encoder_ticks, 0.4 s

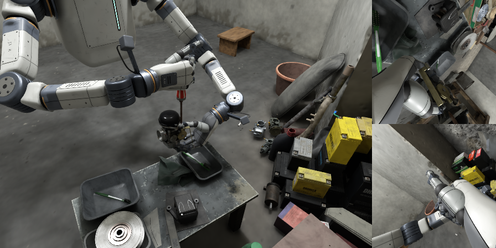R joints 52 25 -62 88 134 -45 11, 378 126 635, -69 72 -5, 72 69 0, 0, tips 67 94 80, 22 41 70, 5 41 71, -11 37 69, -29 45 73. L joints 32 28 -40 52 113 -79 60, 427 64 403, -22 -95 22, -15 26 95, 49, tips 12 -13 125, 23 -69 125, 5 -86 126, -17 -84 121, -26 -73 109. Torso joints 157. Camera 901 -217 916, -64 42 -64, 56 83 -2
2639,2330,1347,3049,3577,1531,2176,0,67,94,80,22,41,70,5,41,71,-11,37,69,-29,45,73,2411,2372,1598,2638,3330,1147,2732,49,12,-13,125,23,-69,125,5,-86,126,-17,-84,121,-26,-73,109,157

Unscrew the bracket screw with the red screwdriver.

2797,2428,1046,3269,3463,2103,2403,0,64,96,80,22,43,67,5,42,67,-11,38,65,-29,44,73,2285,2435,1645,2830,3338,1325,2838,35,15,-40,120,20,-55,121,4,-69,121,-9,-77,120,-34,-73,109,157
